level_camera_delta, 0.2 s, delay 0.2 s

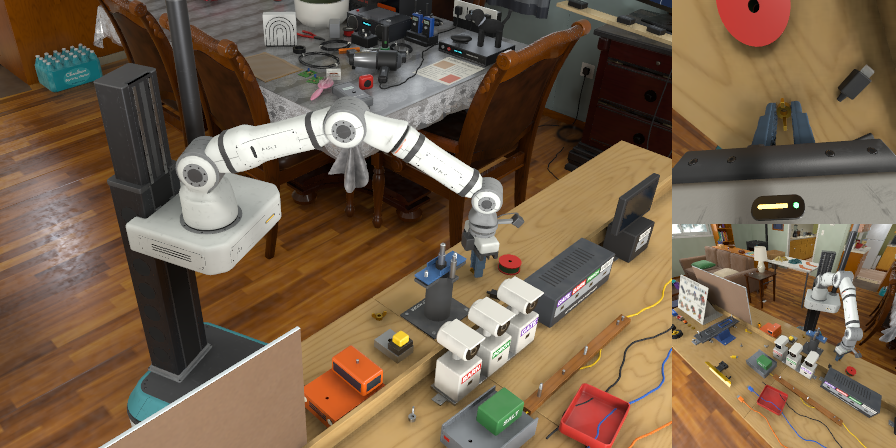R 343 1101 1362, -1 100 0, 22 0 -98, 16. Base. Camera 1127, -1 57 82, 100 1 0

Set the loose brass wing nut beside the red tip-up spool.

R500515501500501499484
